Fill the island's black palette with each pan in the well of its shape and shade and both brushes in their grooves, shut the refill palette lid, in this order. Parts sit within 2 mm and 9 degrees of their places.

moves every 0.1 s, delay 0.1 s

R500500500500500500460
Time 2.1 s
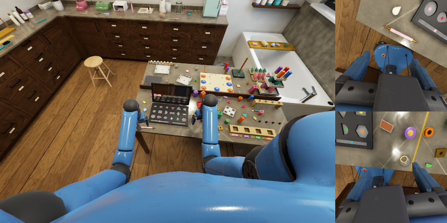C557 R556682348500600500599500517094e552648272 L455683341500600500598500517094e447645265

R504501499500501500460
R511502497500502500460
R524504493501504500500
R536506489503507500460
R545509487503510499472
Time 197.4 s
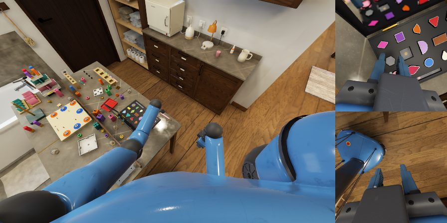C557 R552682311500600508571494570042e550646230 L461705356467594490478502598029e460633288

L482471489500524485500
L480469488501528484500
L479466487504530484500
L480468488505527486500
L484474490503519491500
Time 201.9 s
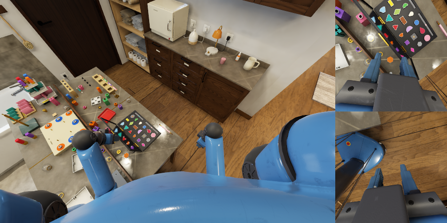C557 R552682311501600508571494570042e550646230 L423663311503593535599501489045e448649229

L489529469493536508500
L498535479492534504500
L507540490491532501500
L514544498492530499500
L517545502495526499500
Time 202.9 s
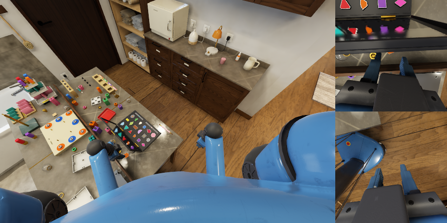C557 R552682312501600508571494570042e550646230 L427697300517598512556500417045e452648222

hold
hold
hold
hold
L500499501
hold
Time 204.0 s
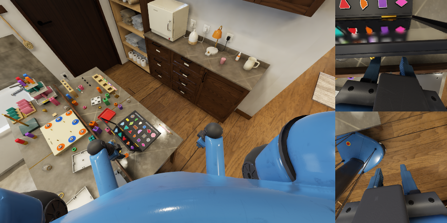C557 R552682311501600508571494570042e550646230 L427699301517598511556500417045e452648223

L505536504
L506534504
L505526503
L503517502
L502510501
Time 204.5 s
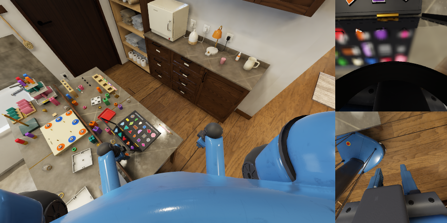C557 R552682311501600508571494570042e550646230 L430715302517598511556499417045e451648223

L501505500
hold
hold
L500499500500500500484
hold
hold
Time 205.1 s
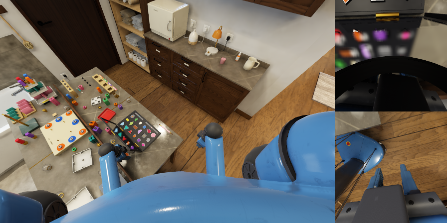C557 R552682312501600508571494570042e550646230 L430717303517598511556500417045e451648223

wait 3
L500500500500500500496
hold
hold
L498487498
L495472497500499500500
L492455495500498500500
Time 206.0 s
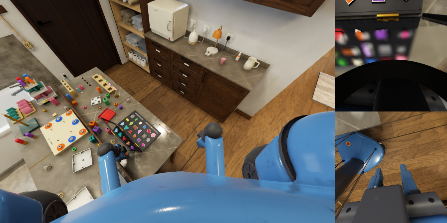C557 R552682311501600508571494570042e550646230 L429713302517598512556500417032e451648223

L489442494500496500500
L484438500500490501500
L480439509502484502500
L477445517506479504500
L476451524510476504500
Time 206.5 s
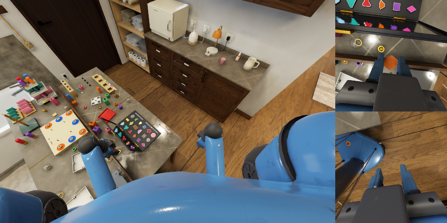C557 R552682312501600508571494570042e550646230 L421682303512598518571504430032e451648226

L480454532511473503500
L487459540510472501500
L499470548507471497500
L509484555504470494500
L515501556498470492500
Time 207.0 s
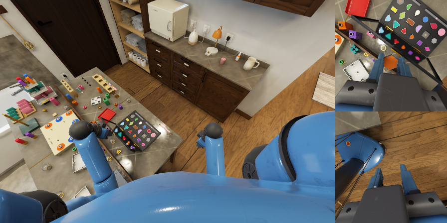C557 R552682312501600508571494570042e550646230 L415661325496594535597512477032e444650240

L516516555493470491500
L513528551490470492500
L510536546489470494500
L509542542493470497500
L508545541498471499500
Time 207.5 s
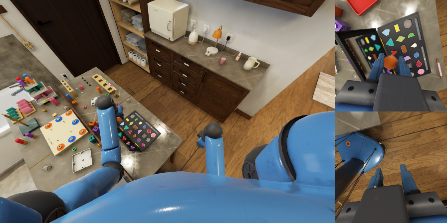C558 R552682311501600508571494570042e550646230 L423674353493598517594501533032e439645267

L507547541501474500500
L507548541503477500500
L505544538503482500500
L503538534503486501500
L501527525502492500500
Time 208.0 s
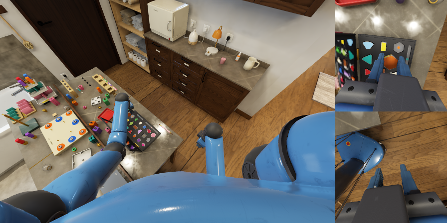C557 R552682311501600508571494570042e550646230 L426698375486598514572501570032e441636286

L500517515
L499509507
hold
hold
hold
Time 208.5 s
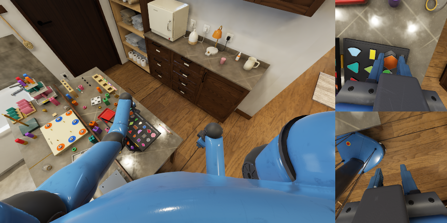C557 R552682311501600508571494570042e550646230 L427705381485598514569500573032e441629295

hold
hold
hold
L500501500
hold
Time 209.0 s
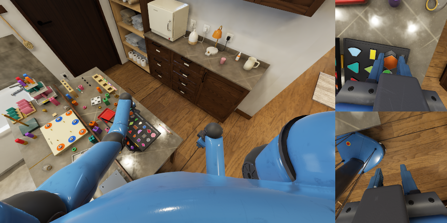C557 R552682311501600508571494570042e550646230 L427705381485598514569500573032e441629295

hold
L500499500
hold
L500502500
L500508500
L500513500
L501518500
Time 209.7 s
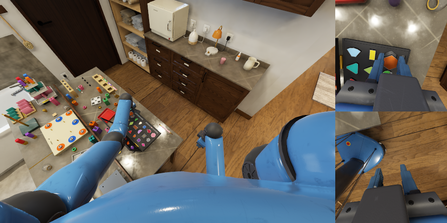C557 R552682312501600508571494570042e550646230 L427707382485598514569500573032e441628296

L501518500
L500512500
L500507500
hold
hold
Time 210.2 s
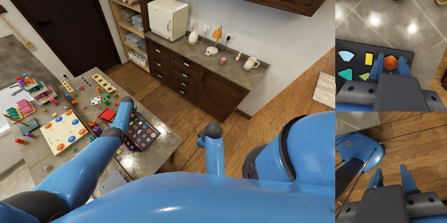C557 R552682311501600508571494570042e550646230 L427715381485598514569500573032e440625300

hold
hold
L500500499500500500510
L500500499500500500505
hold
hold
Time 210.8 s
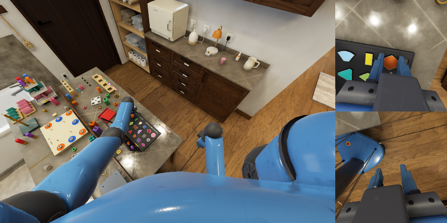C557 R552682311501600508571494570042e550646230 L427715381485598514569500573032e440625300

hold
hold
hold
hold
R494496506501498500500 L501488500
R486491513503495500500 L504476497
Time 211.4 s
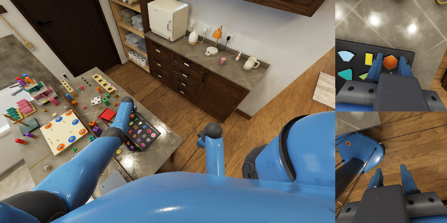C557 R552682312501600508570494571042e550646230 L427714381485598514569500573037e440625300

R479486520506491501500 L512469489499500498500
R474483524509487501500 L519464482499501496500
R475484522508488501500 L524457476499502495500
R481488516505492501500 L528452472498502494500
R490493509 L530451472498502493500
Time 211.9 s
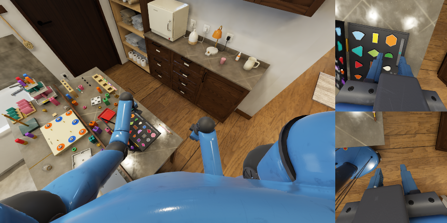C557 R540675323497598519556485581042e554648238 L436694373491599514570496572037e443635286

R497497503501499500500 L529453473498502493500
L522464479498501495500
L515476486
L509487492499500499500
hold
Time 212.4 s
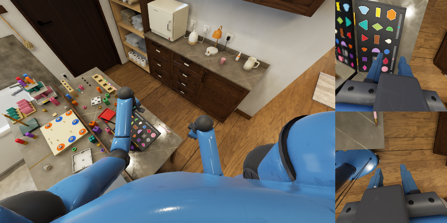C557 R538673325497598521555484582042e554648240 L447674362500599512571492570037e445640279

hold
hold
R500500500
B500498503
B498493509
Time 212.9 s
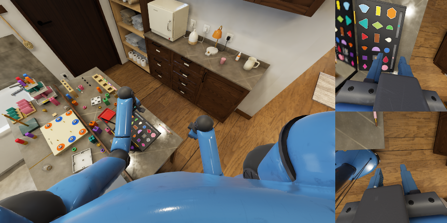C557 R538673324497598521555484582042e554648240 L448674362500599511571492570037e446640279

B496486516
B494479523
L503498499 B493473530
B492468536
B491464542
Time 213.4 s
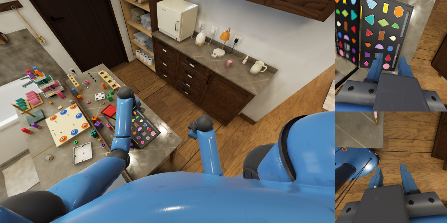C557 R539673325497598521555484582042e553648240 L448674362501599511571492570037e445640280

B491460547
B490457551
B489454554
B489452557
B489450558
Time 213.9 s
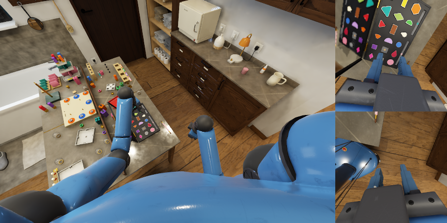C557 R539673324497598521555484582042e552648239 L448674361501599511571492570037e445640280

B489449559
B489450558
B489452557
B489454554
B489456551
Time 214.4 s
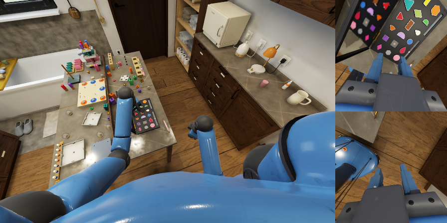C557 R538673325497598521555484582042e551648240 L448674362500599511571492570037e443640280

B490460547
B491464542
B493469537
B494473531
B495479525
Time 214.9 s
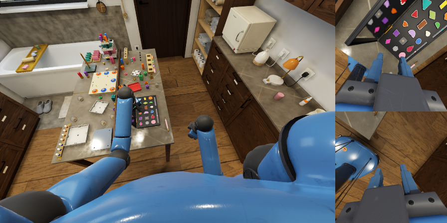C557 R538673325497598521555484582042e552648240 L447673362500599511571492570037e444640280

B496485518
B497492510
hold
hold
hold
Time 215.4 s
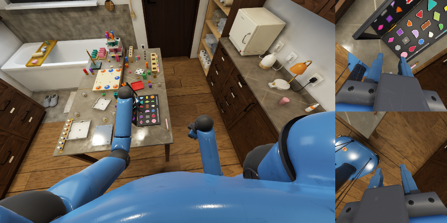C557 R538673325497598521555484582042e553648240 L448674362500599511571492570037e445640279

hold
hold
hold
hold
hold
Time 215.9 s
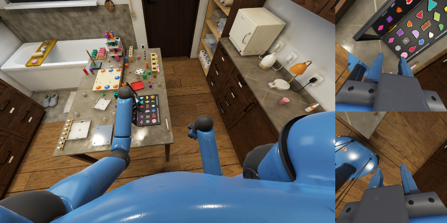C557 R538673324497598521555484582042e554648240 L448674361500599511571492570037e445640279

hold
hold
hold
B500498502
B500496504
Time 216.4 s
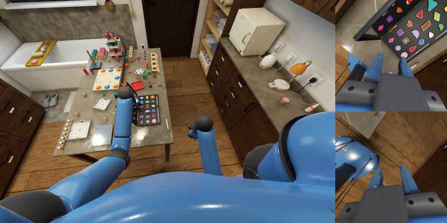C557 R539673324497598521555484582042e554648240 L448674361500599511571492570037e446640279

B501493507
B501490509
B501487512
B501485514
B501482516
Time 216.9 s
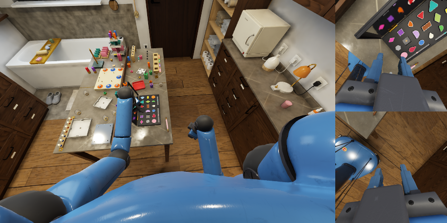C557 R539673325497598521555484582042e553648240 L448674361500599511571492570037e445640279

B501480519
B502477522
B502475524
B502472526
B503470529
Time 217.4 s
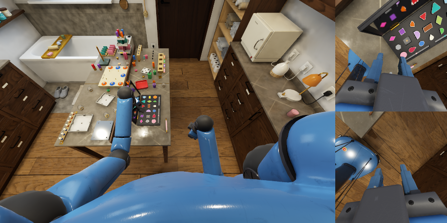C557 R539673325497598521555484582042e553648240 L448674362500599511571492570037e445640279

B503468531
B503466533
B503463535
B504461537
B504459539
